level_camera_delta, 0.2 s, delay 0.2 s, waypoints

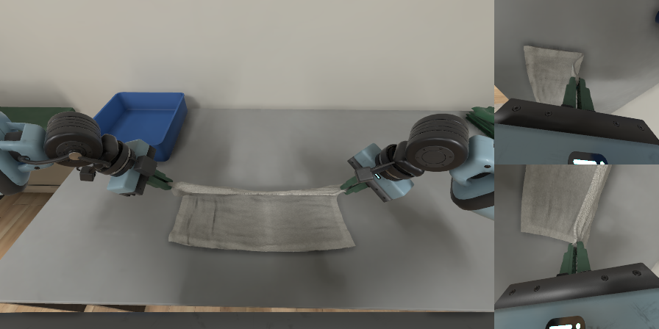R 256 402 275, -21 95 23, -55 -31 77, 4. L -206 397 284, 37 90 21, 4 -25 97, 5. Base. Head 0 49. Camera 519, 0 75 66, 100 0 0

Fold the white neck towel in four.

R501511467502501502496 L500514468503501499495 B500500500 E500499
